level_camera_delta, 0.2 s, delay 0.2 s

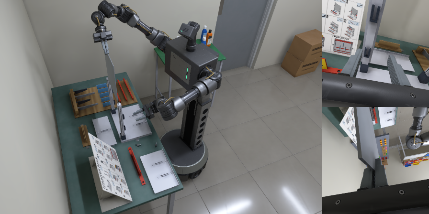R -307 914 1352, 26 71 -66, 93 0 37, 3. L -138 1378 1243, -91 20 -37, -38 0 92, 52. Base. Camera 2428, 2 72 70, 100 -3 0

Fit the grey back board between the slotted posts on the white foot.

R501511500500500500498 L500500500500500500500 B500500500
